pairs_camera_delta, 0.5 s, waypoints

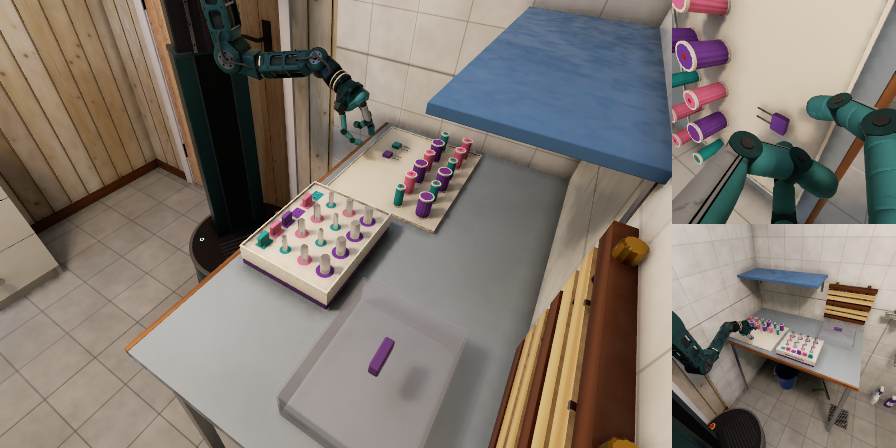R 93 -256 1055, 44 80 41, -54 -14 83, 42, tips 0 30 106, 26 15 153, -25 15 152. Base. Camera 1468, 4 -73 -68

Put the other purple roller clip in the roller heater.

position x=+52 y=-6 z=+54 rotation rx=-11.4 ry=-12.8 rz=-7.5 grip=-1 thumb thumb_x=+0 thumb_y=+0 thumb_z=-1 index index_x=+0 index_y=+0 index_z=-1 middle middle_x=+0 middle_y=+0 middle_z=+0
